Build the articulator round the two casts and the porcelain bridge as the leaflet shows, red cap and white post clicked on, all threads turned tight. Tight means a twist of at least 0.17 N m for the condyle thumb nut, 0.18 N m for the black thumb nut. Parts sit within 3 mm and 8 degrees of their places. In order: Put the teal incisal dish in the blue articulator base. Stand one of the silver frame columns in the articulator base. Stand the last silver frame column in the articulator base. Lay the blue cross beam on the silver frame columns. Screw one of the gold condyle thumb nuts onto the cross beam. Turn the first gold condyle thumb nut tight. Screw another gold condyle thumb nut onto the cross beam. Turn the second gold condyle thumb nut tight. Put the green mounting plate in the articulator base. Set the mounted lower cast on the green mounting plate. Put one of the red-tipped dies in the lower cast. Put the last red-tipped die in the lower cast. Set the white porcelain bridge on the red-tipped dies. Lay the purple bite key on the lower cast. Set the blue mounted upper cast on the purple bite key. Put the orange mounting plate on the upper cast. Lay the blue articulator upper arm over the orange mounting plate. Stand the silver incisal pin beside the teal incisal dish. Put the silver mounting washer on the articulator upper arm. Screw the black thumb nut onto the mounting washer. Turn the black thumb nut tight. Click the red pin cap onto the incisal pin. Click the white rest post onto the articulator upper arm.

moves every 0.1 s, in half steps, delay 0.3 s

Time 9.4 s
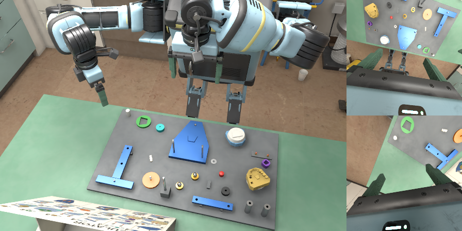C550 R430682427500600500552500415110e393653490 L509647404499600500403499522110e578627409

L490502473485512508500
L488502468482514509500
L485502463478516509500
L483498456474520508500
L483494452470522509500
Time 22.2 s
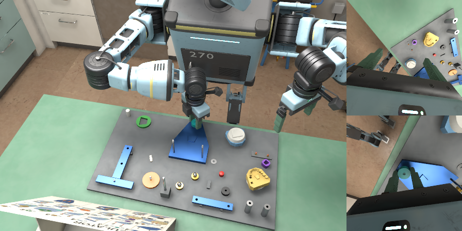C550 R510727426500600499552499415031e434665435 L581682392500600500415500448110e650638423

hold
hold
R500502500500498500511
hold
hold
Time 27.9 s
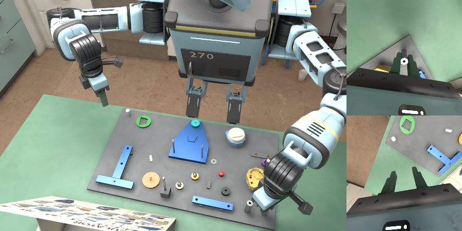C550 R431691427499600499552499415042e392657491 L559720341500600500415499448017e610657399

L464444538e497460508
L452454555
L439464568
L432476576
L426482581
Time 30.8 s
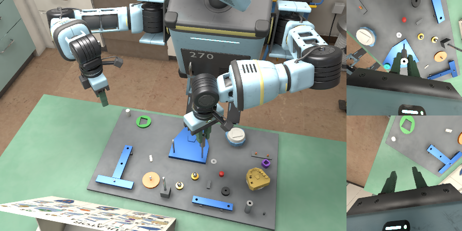C550 R431691427499600499552499415042e392657491 L515701391500600500415500448017e591639402

L500504500
L500504500
L500506500
L500506500
hold
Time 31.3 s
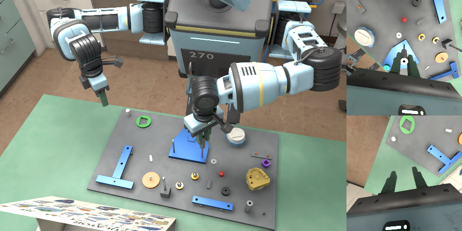C550 R431691427499600499552499415042e392657491 L515703391500600500415500448017e591640401

L500502500
hold
hold
hold
L500508500
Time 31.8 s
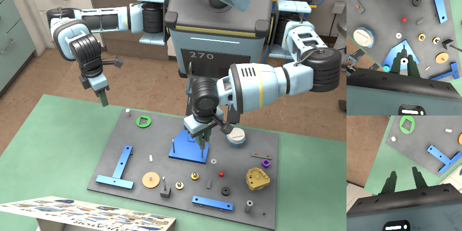C550 R431691427499600499552499415042e392657491 L515704391500600500415500448017e591640401

L500518500
L500532500
L500540500e497512497
L500544500
L500542500
L500538500
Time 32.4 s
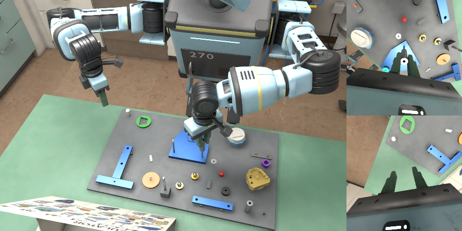C550 R431691427499600499552499415042e392657491 L515708391500600500415500448017e591642401

L500528500
L500518500
L500510500
L500504500
hold
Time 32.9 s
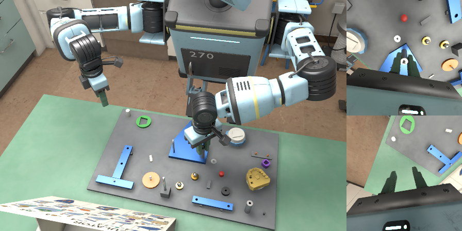C550 R431691427499600499552499415042e392656491 L515718391500600500415500448017e590647399

hold
L500500500
hold
hold
hold
L500500500500500500511
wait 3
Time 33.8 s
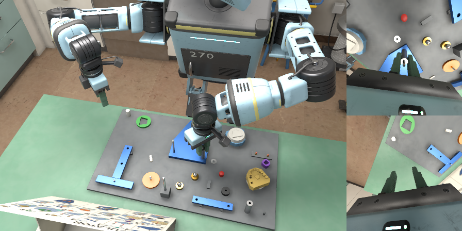C550 R431691427499600499552499415042e392656491 L515719391500600500415500448017e590647399

L500498500
L500490500
L500474500
L500450500
L503438497
L508448488
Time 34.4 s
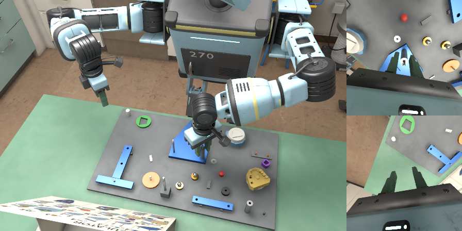C550 R431691427499600499552499415042e392656491 L515719391500600500415500448028e590647399

L517464476500500500508
L530482455
L545496437
L554510423
L558516416
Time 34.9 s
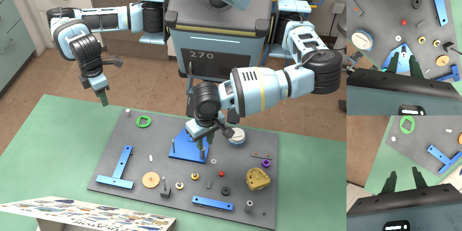C550 R431691427500600499552499415042e392656491 L517706389500600500415500448035e593642401

L561518415e527516496
L561518415e520516496
L559516414e516520497
L557516418e510520497
L554516423
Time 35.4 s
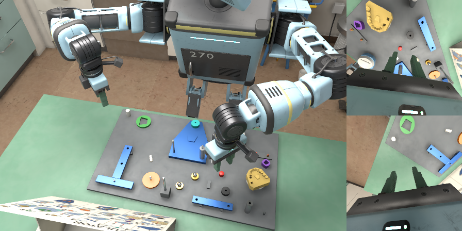C550 R431691427499600499552499415042e392656491 L530708368500600500415500448036e601646400

L545518435
L531508453
L517504474
L508502490
hold
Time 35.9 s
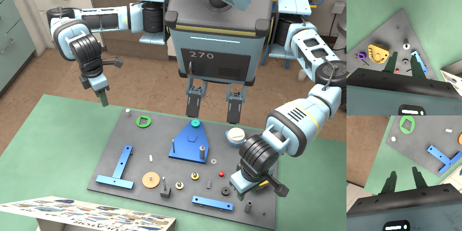C550 R431691427499600499552499415042e392656491 L545712347499600500415500448036e603651399

hold
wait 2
L498510499
L496522499
L496536499
L496542499
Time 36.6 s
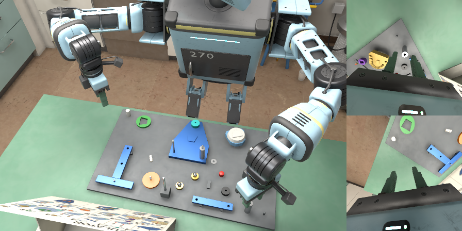C550 R431691427499600499552499415042e392656491 L547713344500600500415500448036e602652398

L497536501
L498518499498500499500
L500508500
hold
hold
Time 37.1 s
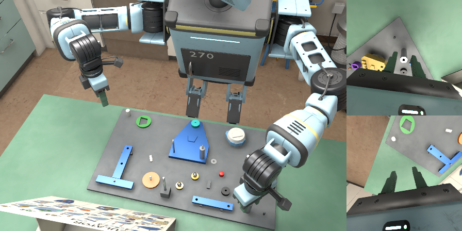C550 R431691427499600499552499415042e392656491 L546721344500600500415500448036e601657398

L502500501500500500476
hold
hold
hold
hold
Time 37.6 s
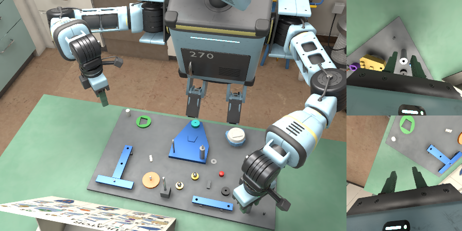C550 R431691427499600499552499415042e392656491 L547722344500600499415500448032e601657398

hold
L498496499
L498490499
L500480500
L500474500
L494474506
L482476515
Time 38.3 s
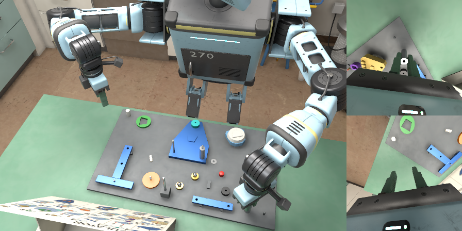C550 R431691427499600499552499415042e392656491 L547721344500600499415500448017e601657398

L466474531
L450474547
L436474558
L429474565e469470504
L426474568
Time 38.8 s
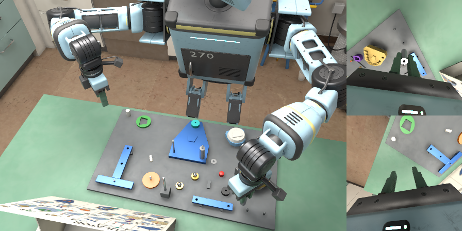C550 R431691427499600499552499415042e392656491 L541714348500600499415499448017e601653398

L426474570
L425474572
L426474570
L424474567
L426474568
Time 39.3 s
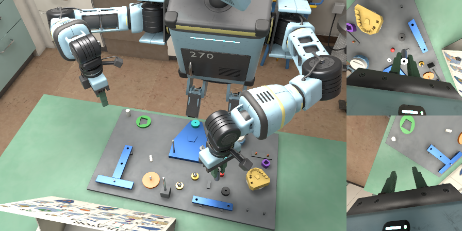C550 R431691427499600499552499415042e392656491 L522707366500600499415500448017e593646399

L426476570
L426476568
L430482563e442484521
L439488555e449486521
L456496542
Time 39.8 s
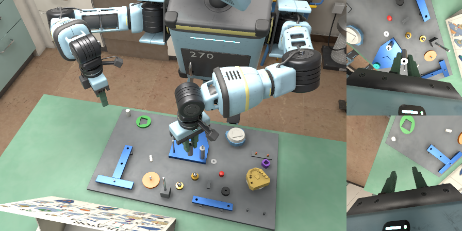C550 R431691427499600499552499415042e392656491 L502700385501600499415500448017e579642402

L472500526
L488502511
hold
hold
hold
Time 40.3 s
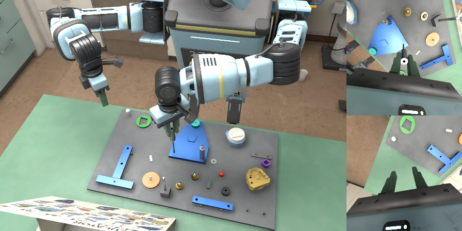C550 R431691427499600499552499415042e392656491 L490698397501600499415500448017e567639407

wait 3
L501502503
L503506505
L503508503
L502510501
L500510500
L500512500
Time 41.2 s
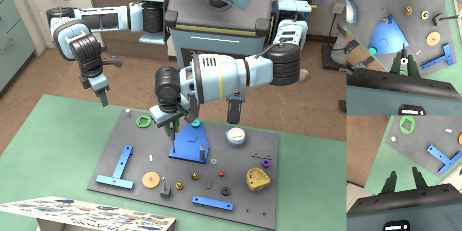C550 R431691427499600499552499415042e392656491 L490699397500600499415500448017e567639407

L500510500
L500508500
L500506500
L500506500
L500506500
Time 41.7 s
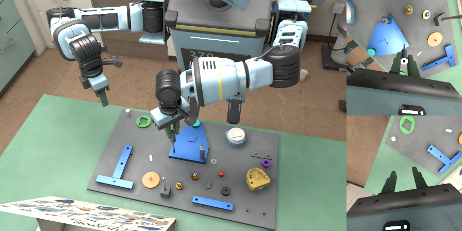C550 R431691427499600499552499415042e392656491 L491702397500600499415500448017e567641406

L500504500
L499504502
L499504502
L500504500
hold
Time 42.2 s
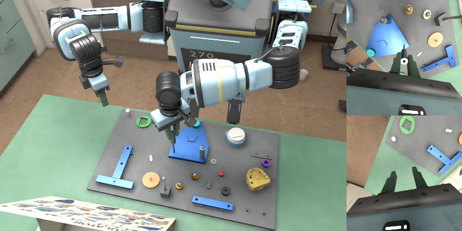C550 R431691427499600499552499415042e392656491 L490703397500600499415500448017e567642406

hold
L500508500
L500518500
L499532502
L499540502
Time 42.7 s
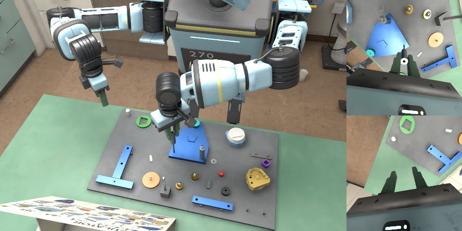C550 R431691427499600499552499415042e392656491 L490704397500600499415500448017e567642406

L499544502
L499542502
L499536502
L499530502
L499520502
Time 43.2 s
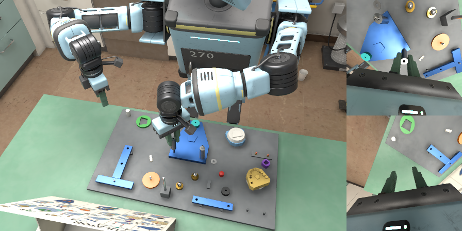C550 R431691427499600499552499415042e392656491 L490714397501600499415500448017e566646405

L499510502
hold
hold
L499502502500500500511
hold
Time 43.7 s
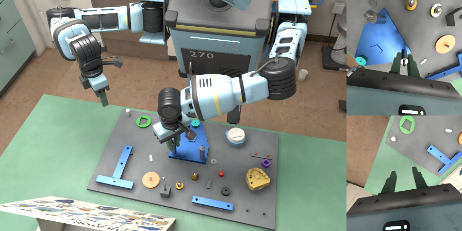C550 R431691427499600499552499415042e392656491 L490719397500600499415500448017e566650404

hold
hold
L501494498
L501486498
L501468498
L500446500e502466507
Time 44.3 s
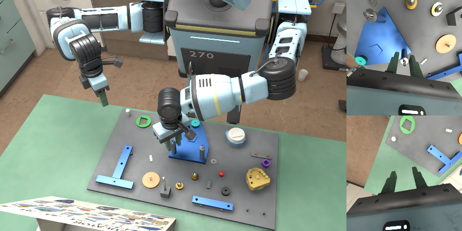C550 R431691427499600499552499415042e392656491 L490720398500600499415500448028e566650404

L502440494500496500500
L509452486500492500500
L521474469502486501512
L533494448500476500500
L545516431500468500500
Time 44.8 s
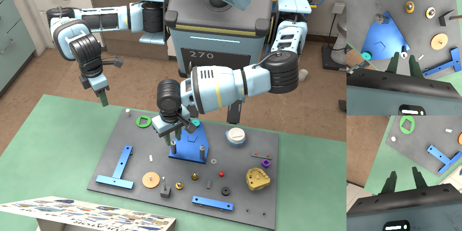C550 R431691427499600499552499415042e392656491 L491710397500600499415500447028e567644405

L550528422500464500500
L554534415500460500500
L555536413500460500500
L557536414500460500500
L554534415500460500500
